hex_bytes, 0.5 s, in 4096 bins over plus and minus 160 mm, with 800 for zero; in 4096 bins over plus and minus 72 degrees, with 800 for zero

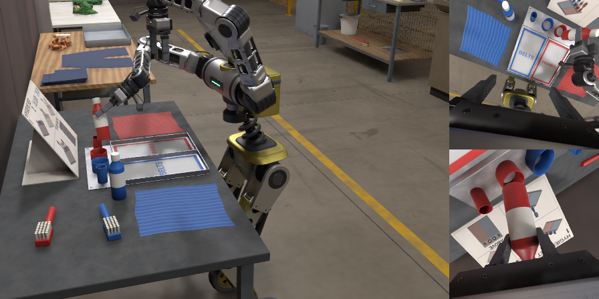R -482 654 1818, -74 54 -40, 23 -35 -91, 49. L -221 393 1691, 0 100 0, -43 0 90, 110. Base. Camera 1680, 0 40 91, 100 0 0

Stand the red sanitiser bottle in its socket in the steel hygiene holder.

9099AD95175C7CD52DA53800800800800800800000800800800
